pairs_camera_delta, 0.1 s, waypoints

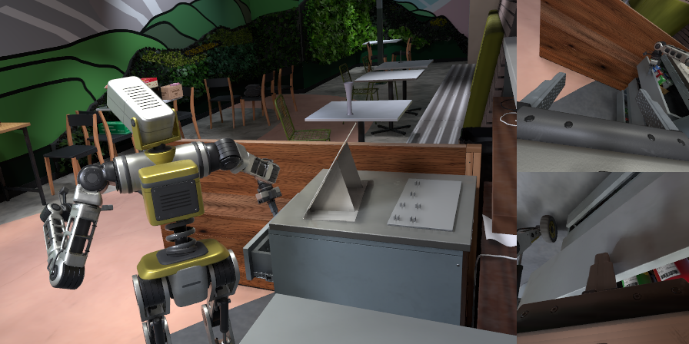R 81 199 2140, 34 94 -7, 78 -24 57, 0. L -617 148 1794, 49 1 87, 85 -20 -48, 110. Base. Camera 950, -10 -95 -31

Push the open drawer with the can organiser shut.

R: position x=+51 y=+4 z=-25 rotation rx=-0.8 ry=+12.7 rz=+1.9 grip=+1 | L: position x=+0 y=-1 z=+0 | base forward=+0 left=+0 turn_left=+0.0
